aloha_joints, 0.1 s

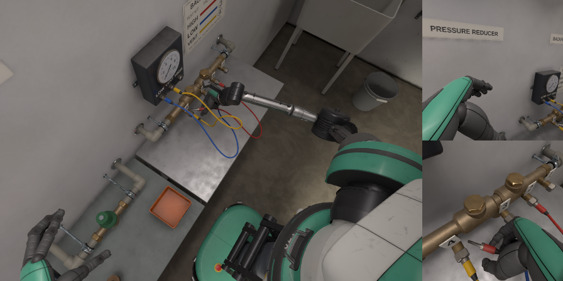R joints 19 47 -24 91 36 -64 90, 538 -331 125, 23 50 -83, 53 -79 -33, 12, tips 15 27 125, 15 66 125, 6 44 74, -10 40 66, -21 39 60. L joints 15 54 13 121 89 -59 26, 458 224 488, 21 -73 -65, -91 9 -40, 96, tips 15 12 123, 21 -106 124, 4 -106 125, -13 -107 122, -28 -104 102. Torso joints 407. Base. Camera 273 119 990, 17 -37 -91, -83 -55 7
[0.254, 0.937, 0.234, 2.112, 1.558, -1.037, 0.454, 1.00, 0.015, 0.012, 0.123, 0.021, -0.106, 0.124, 0.004, -0.106, 0.125, -0.013, -0.107, 0.122, -0.028, -0.104, 0.102, 0.339, 0.827, -0.423, 1.597, 0.631, -1.119, 1.575, 0.13, 0.015, 0.027, 0.125, 0.015, 0.066, 0.125, 0.006, 0.044, 0.074, -0.010, 0.040, 0.066, -0.021, 0.039, 0.060, 0.407, 0.000, 0.000, 0.000]

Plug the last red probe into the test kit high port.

[0.254, 0.937, 0.234, 2.112, 1.557, -1.037, 0.454, 1.00, 0.015, 0.012, 0.123, 0.021, -0.106, 0.124, 0.004, -0.106, 0.125, -0.013, -0.107, 0.122, -0.028, -0.104, 0.102, 0.330, 0.832, -0.410, 1.594, 0.642, -1.097, 1.573, 0.12, 0.015, 0.028, 0.125, 0.015, 0.065, 0.125, 0.006, 0.044, 0.074, -0.010, 0.040, 0.066, -0.021, 0.039, 0.060, 0.407, 0.000, 0.000, 0.000]
